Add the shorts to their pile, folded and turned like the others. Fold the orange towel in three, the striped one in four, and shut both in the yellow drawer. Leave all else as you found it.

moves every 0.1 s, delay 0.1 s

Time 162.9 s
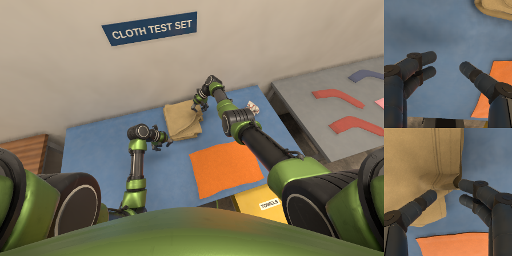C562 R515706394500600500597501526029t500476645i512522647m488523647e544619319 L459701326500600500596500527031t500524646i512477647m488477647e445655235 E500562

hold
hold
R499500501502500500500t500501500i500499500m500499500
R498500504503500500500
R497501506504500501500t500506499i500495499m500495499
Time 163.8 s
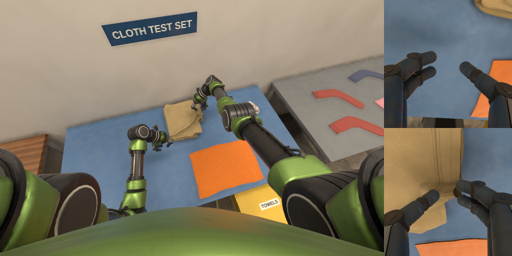C562 R514707398499600505596500527019t500482644i512517646m488518646e543613323 L459701326500600500596500527031t500524646i512477647m488477647e445655235 E500562

R496505508509500502500t500500502i500500501m500499501
R497506507509500502500t500506498i500495499m500496499
R498508505509500501500t500499501i500500501m500499501
R499508504508500502500t500504498i500497499m500497499
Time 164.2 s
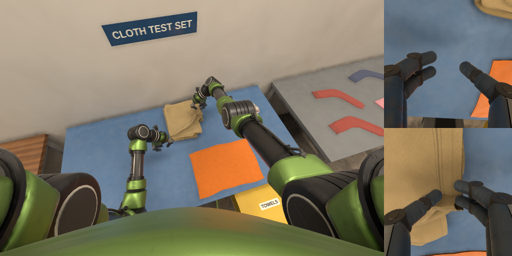C562 R513710401497599514596499527013t500485644i512515646m488515646e543616321 L459701326500600500596500527031t500524646i512477647m488477647e445655235 E500562

R499509503508500502500t500497502i500502501m500502501
R500513500507500502500t500498501m500501501
R500516498508500501500
R500518498508500500500
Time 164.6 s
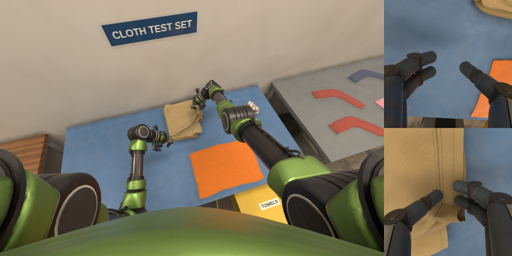C562 R512713403495597522596499526015t500483645i512516646m488516646e544619319 L459701326500600500596500527031t500524646i512477647m488477647e445655235 E500562

R500519497509500500500
R501516497507500500500
R502512495
R503506490499500500500
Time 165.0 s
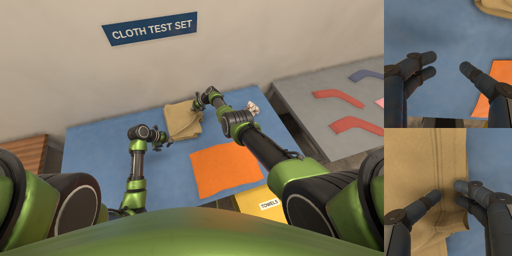C562 R512719403495595531596496526016t500483645i512516647m488516647e543621317 L459701326500600500596500527031t500524646i512477647m488477647e445655235 E500562

R505503485494500501500
R506501481493500501500
R506500480494500501500
R506501479
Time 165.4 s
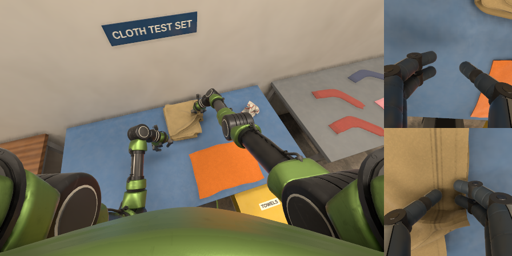C562 R513721399494596526596499526016t500483645i512516647m488516647e545626313 L459701326500600500596500527031t500524646i512477647m488477647e445655235 E500562

R505500481
R505501482
R504501484
R504501486m500500499
